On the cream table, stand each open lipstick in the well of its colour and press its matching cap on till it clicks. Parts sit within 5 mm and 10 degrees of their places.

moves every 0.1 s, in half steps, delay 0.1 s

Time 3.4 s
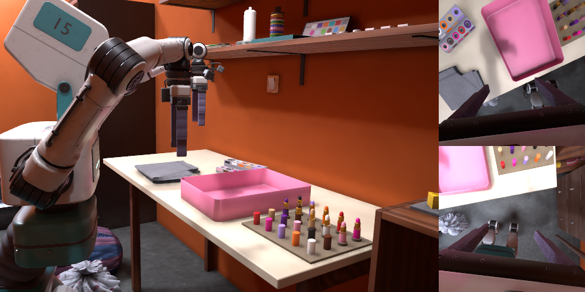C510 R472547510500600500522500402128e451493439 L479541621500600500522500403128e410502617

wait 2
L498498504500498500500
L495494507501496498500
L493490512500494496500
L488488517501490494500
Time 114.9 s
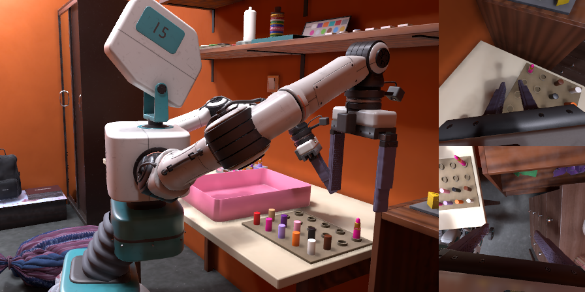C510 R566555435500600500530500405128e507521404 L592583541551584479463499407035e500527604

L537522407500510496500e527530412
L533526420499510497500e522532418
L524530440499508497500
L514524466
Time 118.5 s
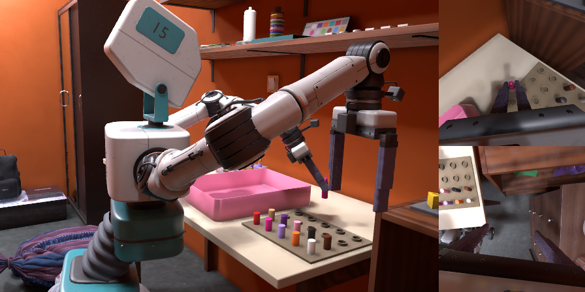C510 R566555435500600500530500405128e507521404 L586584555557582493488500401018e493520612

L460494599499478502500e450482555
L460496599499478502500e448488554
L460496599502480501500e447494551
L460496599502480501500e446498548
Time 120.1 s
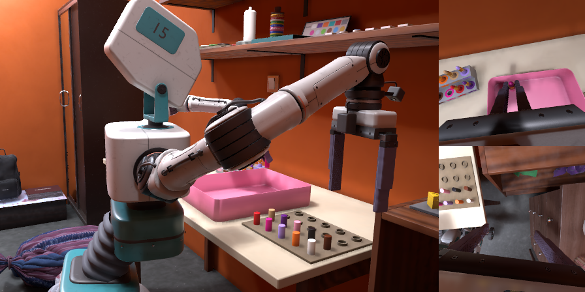C510 R566555435500600500530500405128e507521404 L550580642550582529551500414018e446525649

L460494599500478500500e465536518
L459496601502478501500
L459496601502478501500
L458496598500478500500
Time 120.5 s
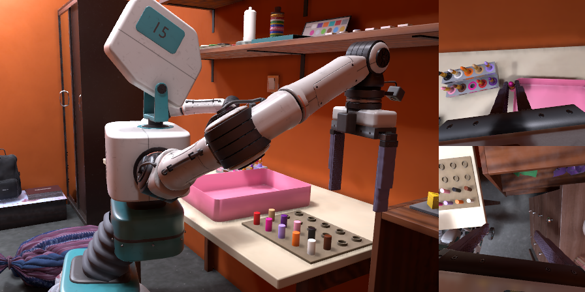C510 R566555435500600500530500405128e507521404 L541579664544582537564500423018e437531653

L458500598500478500500
L460506599502478501500e480512503
L461516597502478501500
L462528591500478500500
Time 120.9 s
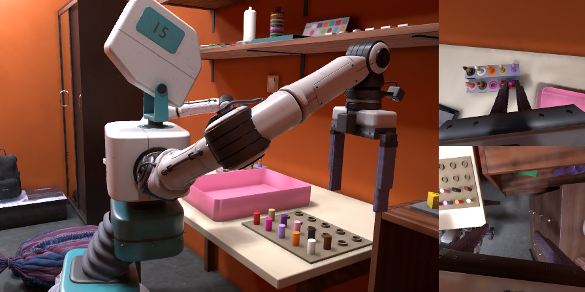C510 R566555435500600500530500405128e507521404 L531579686537582543576500435018e432536654

L465550581500478500500
L472566567503478499500
L482568541503482499500
L493556517500488500500
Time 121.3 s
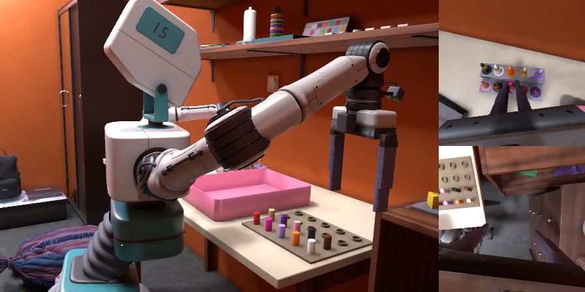C510 R566555435500600500530500405128e507521404 L524589704529582549586500449018e431540655

L498530504500494500500
hold
hold
L500500500
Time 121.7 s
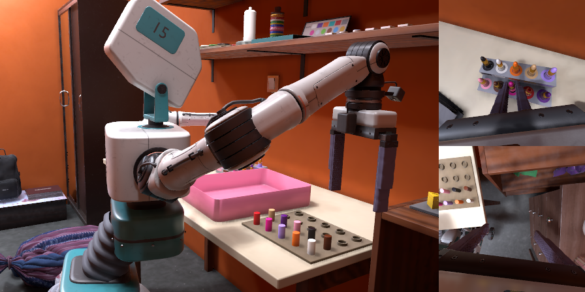C510 R566555435500600500530500405128e507521404 L523597706527582551589500454018e432542655

hold
L499506497
L499514497
L498522499
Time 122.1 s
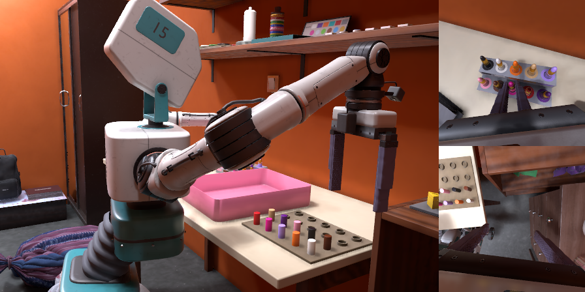C510 R566555435500600500530500405128e507521404 L523598706527582551589500454018e431542655

L500528500e501518503
L500528500
L498524499
L499510497
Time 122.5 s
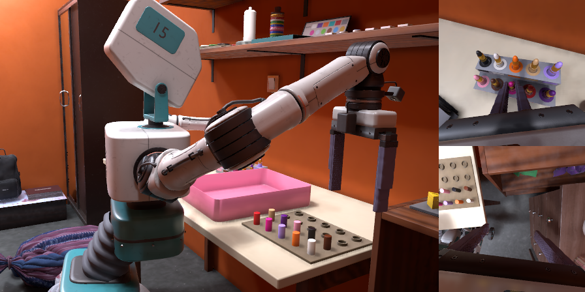C510 R566555435500600500530500405128e507521404 L523603706527582551589500454018e431544655

hold
hold
L499502497499500502517
hold
hold
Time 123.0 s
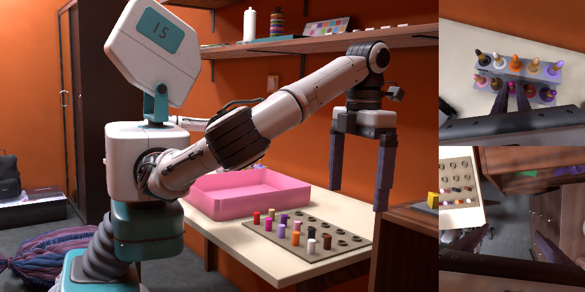C510 R566555435500600500530500405128e507521404 L523604706527582551589500454018e431545655

L499500497498500499500
L500498500
hold
L500486500
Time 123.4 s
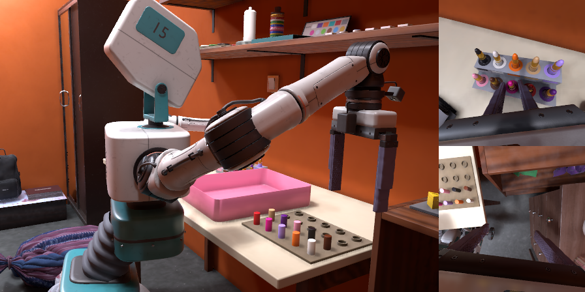C510 R566555435500600500530500405128e507521404 L523604706527582551589500454035e431545655

L501462498499500502500
L500438487496502503500
L502422467
L503424440496502503500
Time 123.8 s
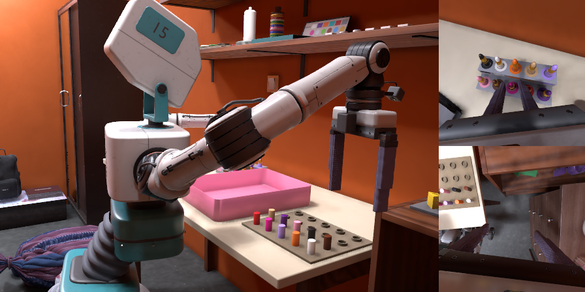C510 R566555435500600500530500405128e507521404 L523597705526583550588500453035e431543655

L504442418496504503500e506476497
L507462404496504503500
L507476396496502503500
L506488394495502504500
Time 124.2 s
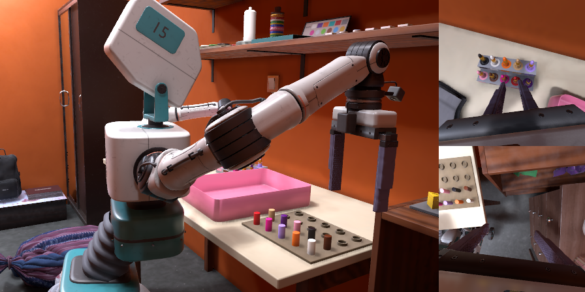C510 R566555435500600500530500405128e507521404 L524583688527584547587500451035e432539655

L507496392495504504500
L507502392494504503500e524476493
L505502391e528470490
L505500391495502502500
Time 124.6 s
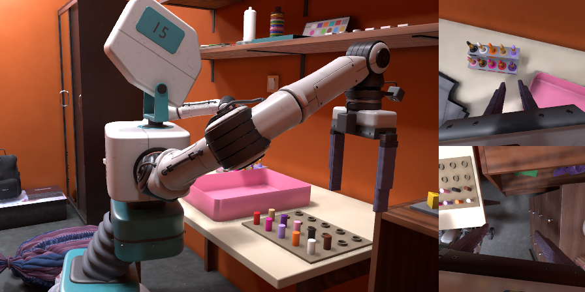C510 R566555435500600500530500405128e507521404 L525582664526586544586501449035e436535654

L507502392494504503500
L507504392
L507502392496504503500e553466479
L507500392494504503500e553464474
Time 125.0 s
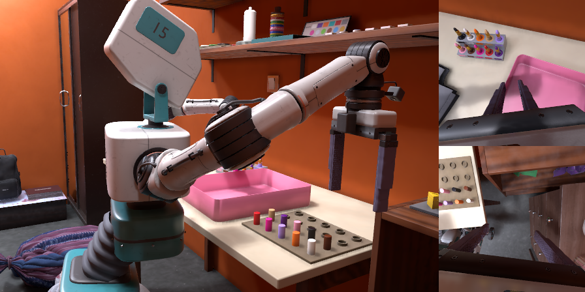C510 R566555435500600500530500405128e507521404 L526582640525587542585501447035e445529651

L507500392e558466470
L507502392495504502500e560468465
L507502392494504503500e563468459
L507502392494504503500e564470453
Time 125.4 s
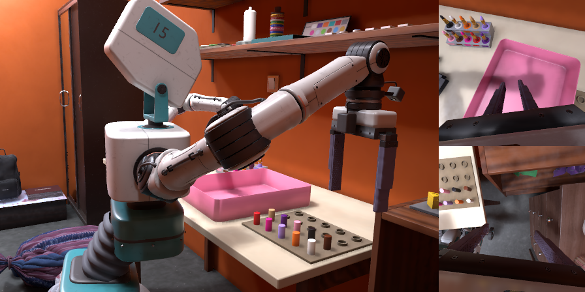C510 R566555435500600500530500405128e507521404 L527582617524589538584501445035e458521644

L507502392495504502500e564472446
L507504392495504502500e563478443
L507506392494502503500e561480438
L506510394495502504500
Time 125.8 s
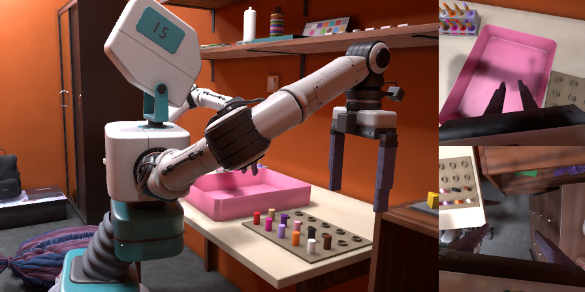C510 R566555435500600500530500405128e507521404 L529582593524591535582500443035e472515632

L506512394496504503500
L506516394495504502500
L505522395495504502500
L506530398495504502500e547502423
